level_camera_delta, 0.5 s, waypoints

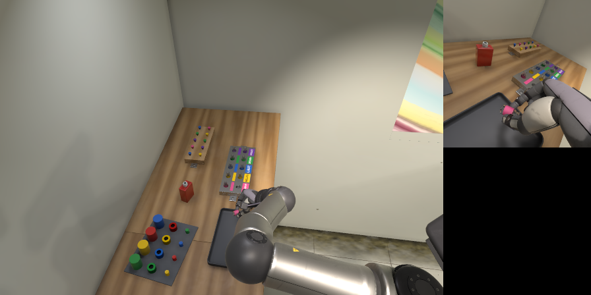R 2 833 651, -50 87 -7, -14 0 99, 4, tips 13 28 105, 13 52 105, 5 37 57, -8 35 50. Base. Camera 889, -4 66 75, 100 6 0

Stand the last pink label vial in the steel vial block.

R500440501500500500496t500505499i500496499m500500500r500500500 B500500500
